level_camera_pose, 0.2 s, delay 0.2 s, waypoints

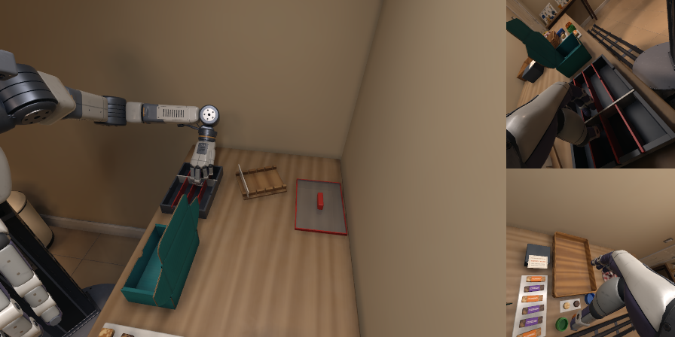R -231 265 139, 0 100 0, 75 0 -66, 96, tips 15 -12 123, 21 106 124, 4 106 125, -13 107 122, -28 104 102. L -184 681 731, 0 100 -7, 20 7 98, 25, tips 15 -28 124, 23 -70 125, 7 -65 125, -10 -40 63, -22 -39 57. Base. Camera 721, 0 65 76, 100 0 0
R442566285500600500575500434096t500500500i500500500m500500500r500500500l500500500 L454670433500600493520507598025t500500500i500500500m500500500r500500500l500500500 B500500500

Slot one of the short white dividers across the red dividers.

L454663433500600493520507598024i501504500r500500503l500500502
